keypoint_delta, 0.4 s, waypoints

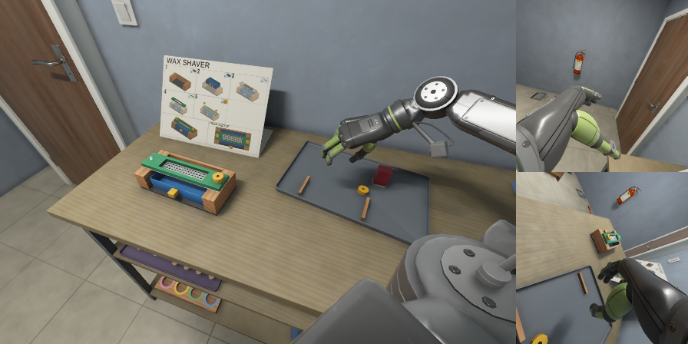R 214 372 442, -12 95 30, -99 -9 -9, 51, tips 15 14 124, 24 80 125, 7 80 125, -10 40 66, -21 39 59. L -464 21 133, -16 52 84, 98 20 6, 96, tips 15 12 123, 21 -106 124, 4 -106 125, -13 -107 122, -28 -104 102. Base. Head -35 43. Camera 514, 0 69 73, 100 0 0

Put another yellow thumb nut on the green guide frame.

R566510533514506455526517434t500500500i500500500m500500500r500500498l500500499 L499500500501500500501500500 B500500500
